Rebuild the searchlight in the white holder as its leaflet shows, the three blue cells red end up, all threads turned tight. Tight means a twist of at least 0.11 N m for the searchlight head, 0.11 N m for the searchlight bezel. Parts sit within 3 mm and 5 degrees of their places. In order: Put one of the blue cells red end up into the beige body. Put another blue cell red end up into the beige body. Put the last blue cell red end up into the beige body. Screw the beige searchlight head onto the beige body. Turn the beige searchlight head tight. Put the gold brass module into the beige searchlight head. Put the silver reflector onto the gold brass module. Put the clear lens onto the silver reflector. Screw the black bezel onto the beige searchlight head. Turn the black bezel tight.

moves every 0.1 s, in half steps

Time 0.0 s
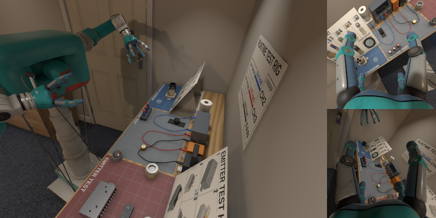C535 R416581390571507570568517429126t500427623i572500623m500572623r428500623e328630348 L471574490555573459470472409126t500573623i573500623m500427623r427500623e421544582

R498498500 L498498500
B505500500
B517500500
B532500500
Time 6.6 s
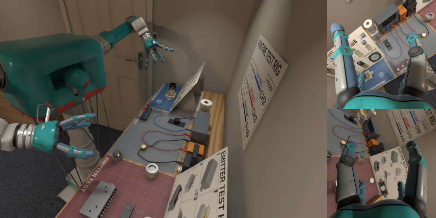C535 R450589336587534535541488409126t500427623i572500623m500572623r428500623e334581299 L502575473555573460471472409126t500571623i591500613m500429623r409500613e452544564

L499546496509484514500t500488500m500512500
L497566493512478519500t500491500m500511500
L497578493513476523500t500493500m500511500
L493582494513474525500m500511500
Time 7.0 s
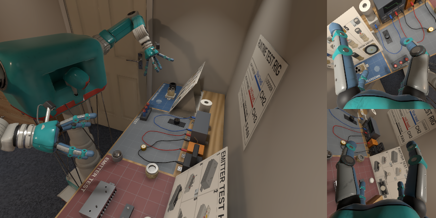C535 R450589336587534535541488409126t500427623i572500623m500572623r428500623e334581299 L501589472549583474488477403101t500558624i592500612m500443624r408500612e458535556

L488580498511474525500t500495500m500511500
L484580499509474526500t500494500m500511500
L482580498508474528500t500493500m500511500
L480580500508474528500t500492500m500512500
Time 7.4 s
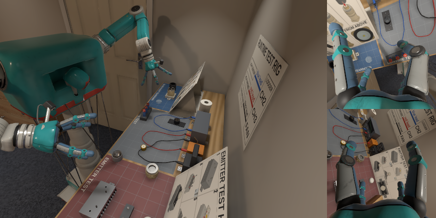C535 R450589336587534535541488409126t500427623i572500623m500572623r428500623e334581299 L498608472535593489511485402081t500551624i592500612m500456624r408500612e466527542

L477578501506474528500t500492500m500512500
L473578502504474528500t500492500m500512500
L469576504502474527500t500492500m500513500
L466574505500474527500t500488500m500512500
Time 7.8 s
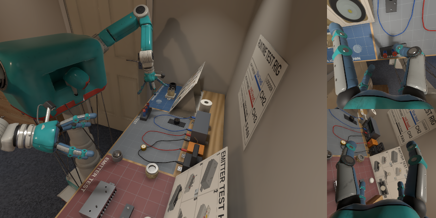C535 R450589336587534535541488409126t500427623i572500623m500572623r428500623e334581299 L492625472516599499532493406058t500541624i592500612m500469624r408500612e474528530

L468568507501476525500t500487499m500506499
L474554507500480520500t500487499m500505499
L481536504499486514500t500493499m500505498
Lt500489496i502500498m500520492r498500498
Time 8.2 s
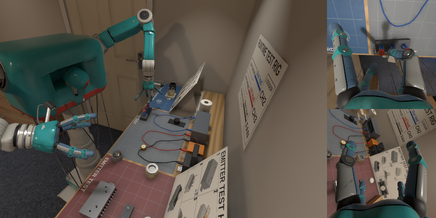C535 R450589336587534535541488409126t500427623i572500623m500572623r428500623e334581299 L487638474501600500547500412036t500527623i592500612m500477623r408500612e478532524

L496502501t500496500i504500496m500501500r496500496
Lt500497501
Lm500493503
Lt500490495i503500498m500514493r497500498
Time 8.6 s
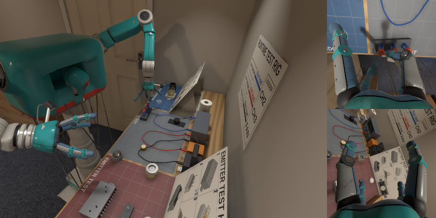C535 R450589336587534535541488409126t500427623i572500623m500572623r428500623e334581299 L486638474500600500547500412028t500522623i592500612m500481622r408500612e478532524

Lt500499500i506500495m500498501r494500495
L498494500i503500497r497500497
L498494500500500502500i502500498r498500498
Li501500499r499500499
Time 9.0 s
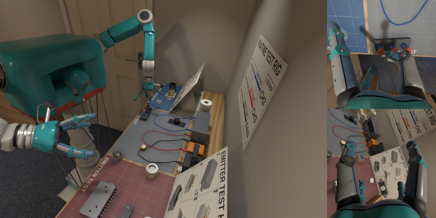C535 R450589336587534535541488409126t500427623i572500623m500572623r428500623e334581299 L486638474500600500547500412025t500520622i595500610m500482622r405500610e478532524

Li502500498r498500498
Li503500497r497500497
hold
L498510502i503500497r497500497e503496484
L495522503e508496473
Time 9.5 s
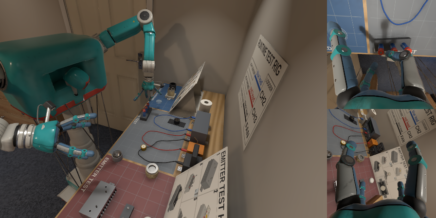C535 R450589336587534535541488409126t500427623i572500623m500572623r428500623e334581299 L486639474500600500547500412029t500521623i594500610m500479623r406500610e479532523

L495518503e506498481
hold
hold
hold
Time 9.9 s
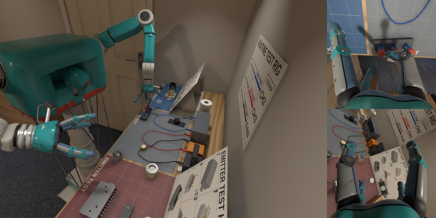C535 R450589336587534535541488409126t500427623i572500623m500572623r428500623e334581299 L485642474500600500547500412029t500521623i594500610m500479623r406500610e479532520

hold
L500484500t500498500i502500498m500502500r498500498
L500470502t500490500m500511500
L498456502t500498499m500504498
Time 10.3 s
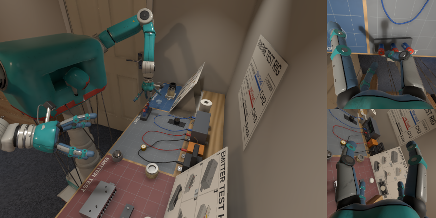C535 R450589336587534535541488409126t500427623i572500623m500572623r428500623e334581299 L485639474500600500547500412024t500519623i594500611m500481623r406500611e478531522

L498448500t500494498i501500499m500510496r499500499
L498454500t500495500i503500497m500505500r497500497
L498466500t500497501i503500497m500502502r497500497
L500482500t500498501m500501502
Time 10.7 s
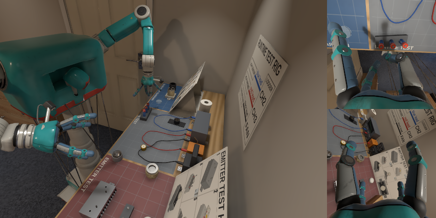C535 R450589336587534535541488409126t500427623i572500623m500572623r428500623e334581299 L485630474500600500547500412011t500513622i593500611m500488622r407500611e474527527

L500492500t500498499i503500497m500503499r497500497
Lt500493497i501500499m500510495r499500499
Lt500499500i503500497m500503499r497500497
Lt500496498i502500498m500507497r498500498
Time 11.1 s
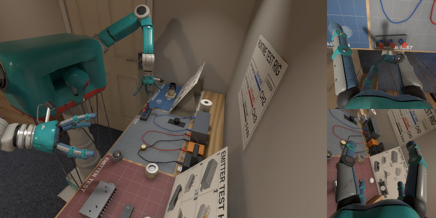C535 R450589336587534535541488409126t500427623i572500623m500572623r428500623e334581299 L485629474500600500547500412001t500508621i592500612m500494620r408500612e474527527

L500498502t500503502i504500496m500495503r496500496
L503496507500498498500t500502501i502500498m500496502r498500498
L508492512501498496500t500502502i504500496r496500496
L512488519501496494500
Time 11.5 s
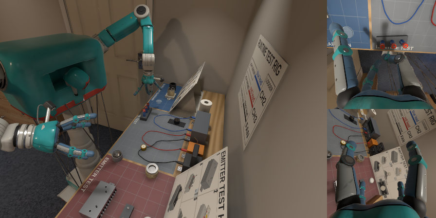C535 R450589336587534535541488409126t500427623i572500623m500572623r428500623e334581299 L486629475501600500548500412006t500510622i592500612m500491622r408500612e474527528

L515486524501494494500e486490516
L519484528503492495500e485488515
L522482533504492493500e484488519
L523480538504490491500e480490526
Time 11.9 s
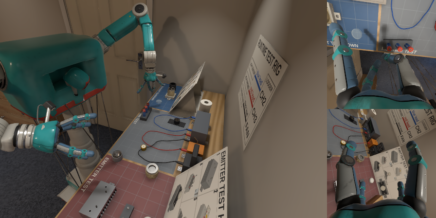C535 R450589335587534535541488409126t500427623i572500623m500572623r428500623e334581299 L491626481506600502552499415007t500510623i592500612m500490623r408500612e470525533

L522478541502488490500e475492530
L521478545502486492500e473494533
L519478547502486492500e472498535
L517482546502486492500e474502537
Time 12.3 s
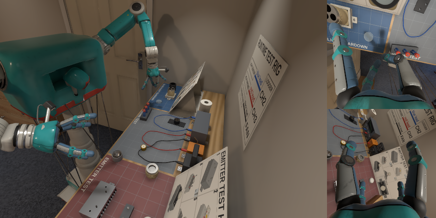C535 R450589336587534535541488409126t500427623i572500623m500572623r428500623e334581299 L496621491512599504560496420007t500510623i592500612m500490623r408500612e465524540

L513484546499484494500e473506539
L511488543499484496500e473512539
L508492539499486496500e476518538
L503498533497486497500e478524538
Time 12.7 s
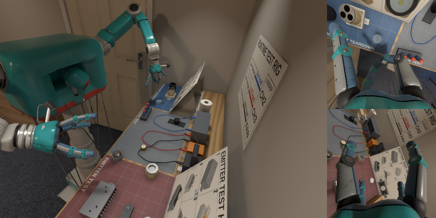C535 R450589336587534535541488409126t500427623i572500623m500572623r428500623e334581299 L499619500515599505569493428007t500510623i592500612m500490623r408500612e459527549

L499502526494488501500e482528537
L494508517493490503500e486534536
L492512509493492503500e493540531
L490518500493494505500e498546528
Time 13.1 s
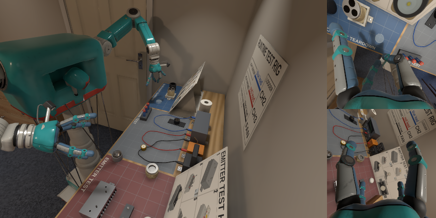C535 R450589336587534535541488409126t500427623i572500623m500572623r428500623e334581299 L498621504514599501575490434007t500510623i592500612m500490623r408500612e456534557

L490520492493498505500e503550523
L487522483492500507500e511552515
L485522472492502507500e516550510
L485524466492506507500e522550503
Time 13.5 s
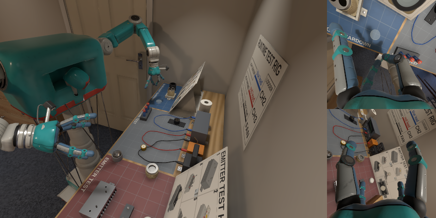C535 R450589336587534535541488409126t500427623i572500623m500572623r428500623e334581299 L496626500509599495576490435007t500510623i592500612m500490623r408500612e458544561

L484522462494510507500e525546499
L484518458496512507500e530542492
L485516456498512508500e536536483
L483514455499514506500e535530481
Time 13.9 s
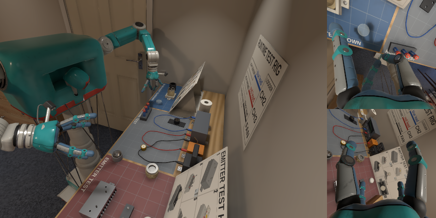C535 R450589336587534535541488409126t500427623i572500623m500572623r428500623e334581299 L492631492503600492571492430007t500510623i592500612m500490623r408500612e465553559

L482512457499516504500e533526478
L484508460501516504500e534522476
L486504462503516503500e537514469
L487504467504516501500e532508472
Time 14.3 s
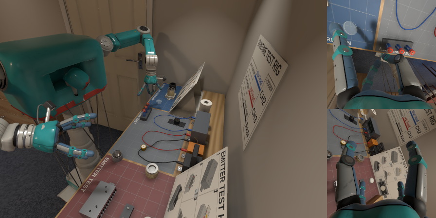C535 R450589336587534535541488409126t500427623i572500623m500572623r428500623e334581299 L489633483499600493562495422007t500510623i592500612m500490623r408500612e472558553

L488502471504516501500e528506473
L487502475504514501500e526506473
L490498478504514499500e524502474
L492498482504512499500e522496474
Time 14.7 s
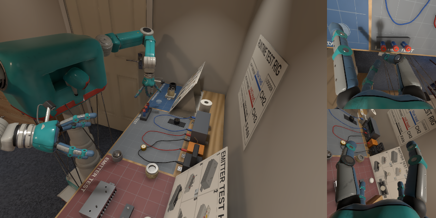C535 R450588336587534535541488409126t500427623i572500623m500572623r428500623e334581299 L487634477499600496553498415007t500510623i592500612m500490623r408500612e478559547

L493498486504510499500e517500477
L494496489504508499500e514500483
L495498493504506499500e511500488
L497498495502504498500
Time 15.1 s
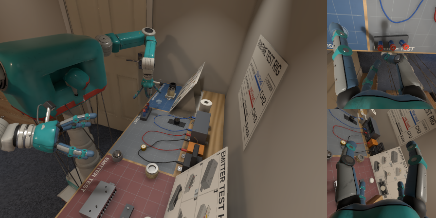C535 R450589336587534535541488409126t500427623i572500623m500572623r428500623e334581299 L485634474499600500548500412007t500510623i592500612m500490623r408500612e481558543

hold
hold
L500496500
hold
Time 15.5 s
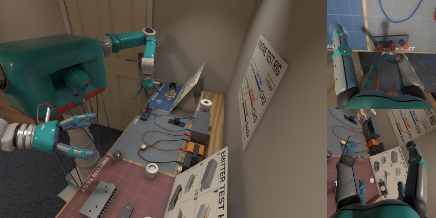C535 R450589336587534535541488409126t500427623i572500623m500572623r428500623e334582299 L485634474499600500547500412007t500510623i592500612m500490623r408500612e481558543

hold
L498512502t500505500m500494500
L498522502t500511500m500488500
L498516500
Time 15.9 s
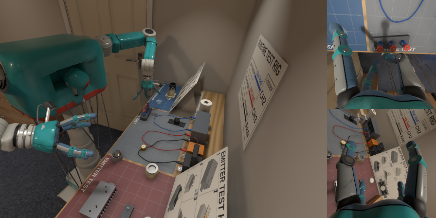C535 R450589336587534535541488409126t500427623i572500623m500572623r428500623e334582299 L485637474500600500547500412015t500515623i592500612m500486623r408500612e482560542

L498504500t500507500
hold
hold
hold
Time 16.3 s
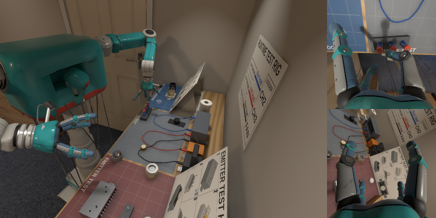C535 R450589336587534535541488409126t500427623i572500623m500572623r428500623e334582299 L485637474499600500547500412029t500521623i592500612m500478623r408500612e482560542

hold
L501512504
L503528507
L503542507
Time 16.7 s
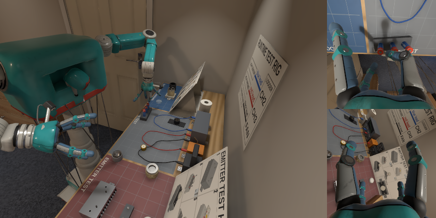C535 R450589336587534535541488409126t500427623i572500623m500572623r428500623e334582299 L485640475500600500547500412030t500521623i592500612m500478623r408500612e482562542

L501544504t500496500m500503500e506518491
L500538502t500489500m500511500
L500526500498500498500t500491500m500509500
L498514502t500496498i503500497m500506498r497500497
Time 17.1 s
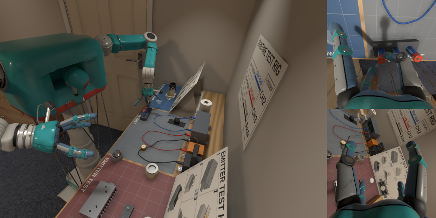C535 R450589336587534535541488409126t500427623i572500623m500572623r428500623e334581299 L486649475500600500547500412016t500514624i592500612m500484623r408500612e483566541

Lt500492496i501500499m500511495r499500499
Lt500488493i498500501m500516491r502500501
Li496500503r504500503
Lt500490495i496500503r504500503
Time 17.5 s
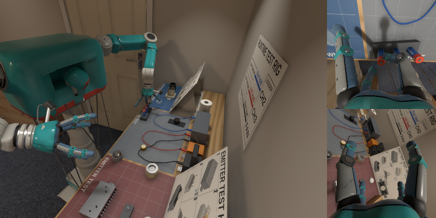C535 R450589336587534535541488409126t500427623i572500623m500572623r428500623e334581299 L486650475500600500547500412013t500512622i588500615m500486622r412500615e483566541

Li498500502r502500502
L498494500
L500478500
L500454500
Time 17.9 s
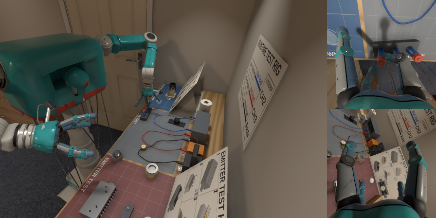C535 R450589336587534535541488409126t500427623i572500623m500572623r428500623e334581299 L486648475500600500547500412013t500512622i585500617m500486622r415500617e483565541

L503426505i499500501r501500501
L510410512
L529416535500498500500
L549436557
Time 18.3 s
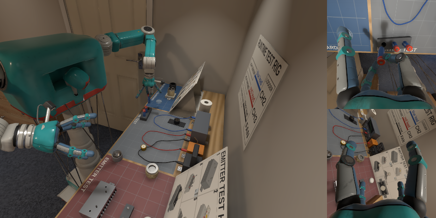C535 R450589335587534535541488409126t500427623i572500623m500572623r428500623e334581299 L489632479501600500547499412013t500512622i585500618m500486622r415500618e478555546

L562460574500498500500
L569476580500498500500
L572482583
L570484584502498500500
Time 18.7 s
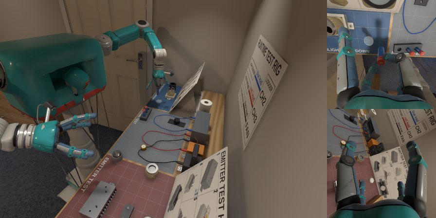C535 R450589336587534535541488409126t500427623i572500623m500572623r428500623e334581299 L504625495500600500549499413013t500512622i584500618m500486622r416500618e469548554

L570484584
L570482584500498500500
L570482584
L569486582500498498500
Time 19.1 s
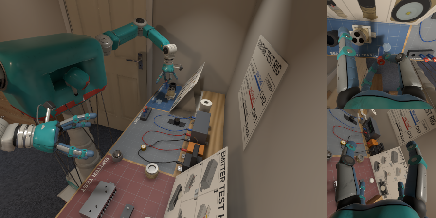C535 R450589336587534535541488409126t500427623i572500623m500572623r428500623e334581299 L519622513500600500550500413013t500512622i584500618m500486622r416500618e466546556

L565496577
L559510568500498500500
L538524545
L514532519
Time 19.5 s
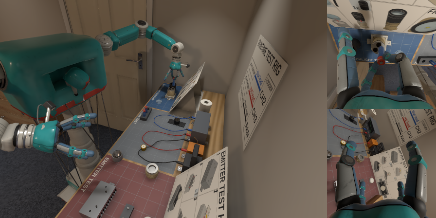C535 R450589336587534535541488409126t500427623i572500623m500572623r428500623e334581299 L532624527500600500551500414013t500512622i584500618m500486622r416500618e468550555

L503522507
hold
hold
hold
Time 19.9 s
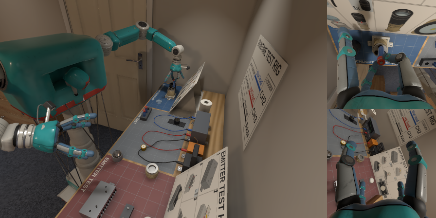C535 R450589336587534535541488409126t500427623i572500623m500572623r428500623e334581299 L532627528500600500551500414013t500512622i584500618m500486622r416500618e469551554

L495506503
L492516507e498494500
L493520505
L498514502
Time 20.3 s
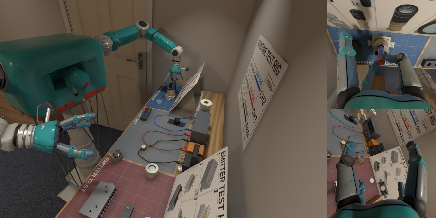C535 R450589336587534535541488409126t500427623i572500623m500572623r428500623e334581299 L531630529500600500551500414013t500512622i584500618m500486622r416500618e469550554

L498514500
L498510500
L498506500
hold
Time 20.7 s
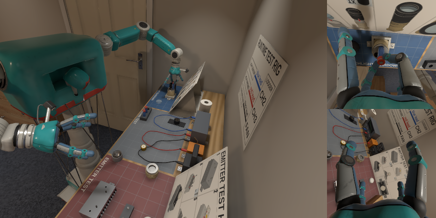C535 R450589336587534535541488409126t500427623i572500623m500572623r428500623e334581299 L531633528500600500551500414013t500512622i584500618m500486622r416500618e470551554

hold
hold
L500510502
L500524500
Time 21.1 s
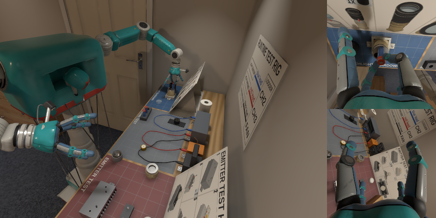C535 R450589336587534535541488409126t500427623i572500623m500572623r428500623e334581299 L531634528500600500551500414013t500512622i584500618m500486622r416500618e470552554

L498536500
L498538500
L498532502
L498524502t500493496m500511494
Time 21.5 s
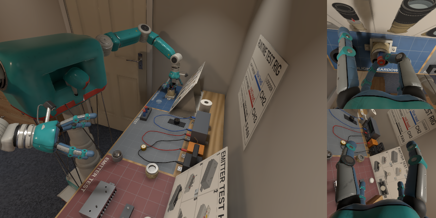C535 R450589336587534535541488409126t500427623i572500623m500572623r428500623e334581299 L531642528500600500551500414013t500512622i584500618m500486622r416500618e472555553

L498512502t500497499m500504499
Lt500501500m500499500
Lt500502500m500498500
Lt500502500m500497500
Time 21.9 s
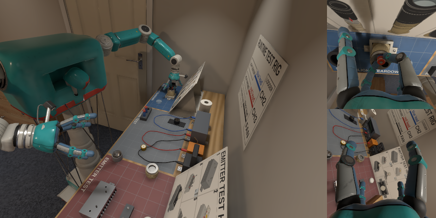C535 R450589336587534535541488409126t500427623i572500623m500572623r428500623e334581299 L531644528500600500551500414016t500514623i584500618m500484623r416500618e472556553

hold
Lm500499500
L500498500t500502500i502500498r498500498
hold
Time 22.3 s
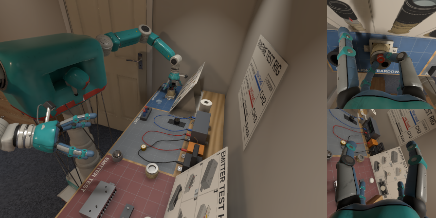C535 R450589336587534535541488409126t500427623i572500623m500572623r428500623e334581299 L531644528500600500551500414019t500516623i584500618m500483623r416500618e472556553

Lt500502500i505500496r495500496
Li510500493m500499500r490500493
Lt500501500
Lt500501500i508500494r492500494
L500494500t500504500i503500497m500496500r497500497
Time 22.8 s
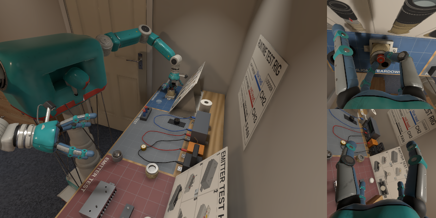C535 R450589336587534535541488409126t500427623i572500623m500572623r428500623e334581299 L531644528500600500551500414022t500518623i590500614m500482623r410500614e472556553

L498478500i503500497r497500497
L495460495
L481448475
L465448454500498500500
